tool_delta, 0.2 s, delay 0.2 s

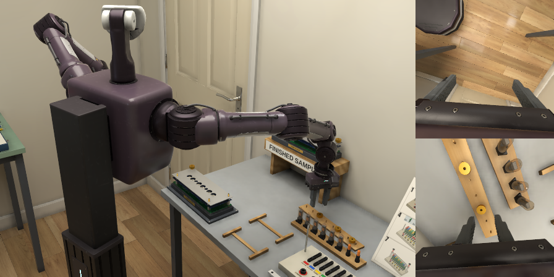R 413 872 1327, -1 100 1, -97 -1 -24, 38. L -449 775 1740, 0 100 0, -77 0 64, 110. Base. Camera 1741, 0 42 91, 100 -1 0

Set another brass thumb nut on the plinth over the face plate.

R507492518500502500500 L500500500500500500500 B500500500
